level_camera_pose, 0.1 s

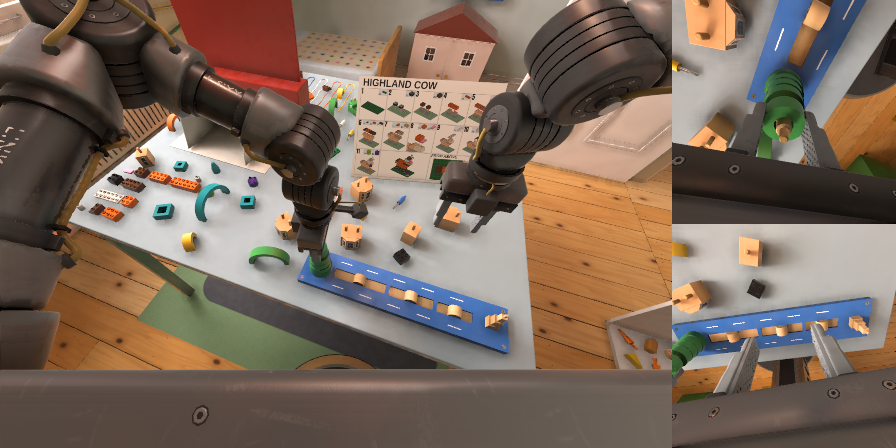R 228 391 279, 0 100 0, 97 0 -26, 58. L -40 502 285, 0 100 0, -17 0 -99, 38. Base. Head 0 55. Camera 623, 0 82 57, 100 0 0
R557598320500600500597500474058 L490626321500600500483500401038 B500500500 E500500

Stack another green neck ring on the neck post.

L490627321494600501483500401001
